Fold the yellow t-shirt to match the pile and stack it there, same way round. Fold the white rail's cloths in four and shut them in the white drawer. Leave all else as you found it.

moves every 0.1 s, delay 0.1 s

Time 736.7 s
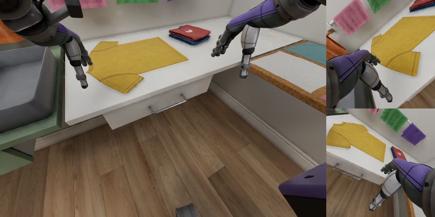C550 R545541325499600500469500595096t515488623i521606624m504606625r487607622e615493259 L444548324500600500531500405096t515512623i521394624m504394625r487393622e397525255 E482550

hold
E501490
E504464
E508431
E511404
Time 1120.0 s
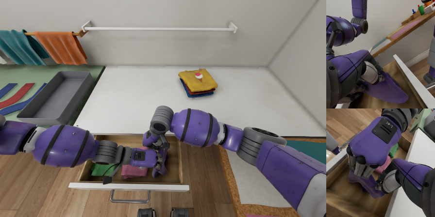C552 R494636299538592500408538500001t517534625i521551626m504549627r488547621e569580280 L494636279538592500408538500000t513463624i521448626m502450627r488452622e397551276 E500552

R499477501500500503500 L500477501500500503500
R499477501500500503500 L499477501500500504500
R499476501500500503500 L498476501500500504500
R498477501500500503500 L499477501500500503500
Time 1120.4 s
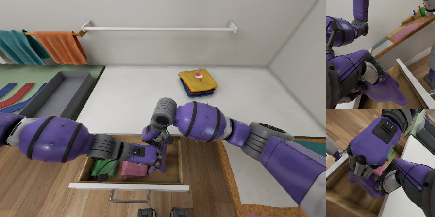C552 R494626300534594500406534500001t517535625i521551626m504549627r488547621e571578281 L493626279534594500406534499000t513463624i521448626m502450627r488452622e395543277 E500552

R498476502500500503500 L498476501500500503500
R498475504 L497475503
R497474506500500502500 L497474506500500502500
R495473509 L496473509499500502500
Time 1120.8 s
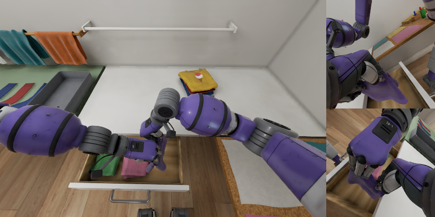C552 R493615301530595500405530500001t517535625i521551626m504549627r488547621e571575284 L492615280530595500405530499000t513463624i521449626m502450627r488452622e394532278 E500552

R494475511499500502500 L495476511499500502500
R495482510 L495482510
R497489508 L496489508500500501500
R497492507 L497493507
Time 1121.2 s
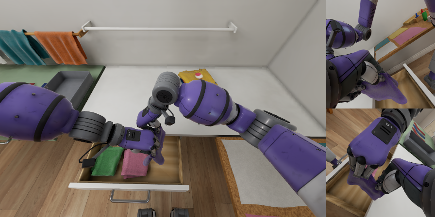C552 R490606305528596500404528500001t517535625i521551626m504549627r488547621e569571287 L490606284528596500404528499000t513463624i521449626m502450627r488452622e397519281 E500552

R497493507500500501500 L498493507500500501500e501491499
R495494510 L496494510e497496496
R494495514 L494495515500500500500
R492496518501500499500 L491496519
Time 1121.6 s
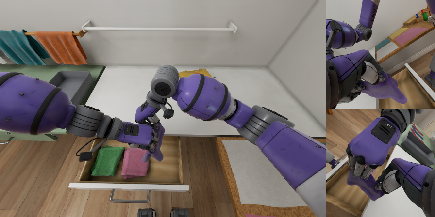C552 R489603308527596500404527500001t517535625i521552626m504549627r488547621e566569289 L489604288528596500404528500000t513463624i521449626m502450627r488452622e397516280 E500552

R492496521 L491496522
R492497523500500499500 L491497522500500499500e500497499
R491497525e485488509 L491497524e499500499
R491499524500500499500 L491499524
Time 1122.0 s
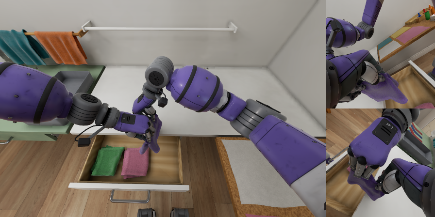C552 R485602317529596500404529500001t517535625i521552626m504549627r488547621e560565293 L485602297529596500404529500000t513463624i521449626m502450627r488452622e397514279 E500552

R491498524 L492498525500500499500
R492500523 L492500523
R492499523501500500500 L492499523e498507500
R493500521501500499500 L493500521
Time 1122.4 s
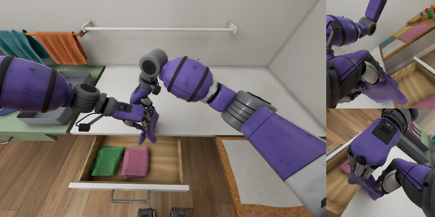C552 R482602328530595500405530500001t517535625i521551626m504549627r488547621e553562296 L481602307530595500405530500000t513463624i521449626m502450627r488453622e397515280 E500552

R494500520 L493501520500499499500
R494500519500500499500 L494500519e497511499
R495502517500500499500 L495502517500500499500
R495503516 L495503516501500499500e499514501
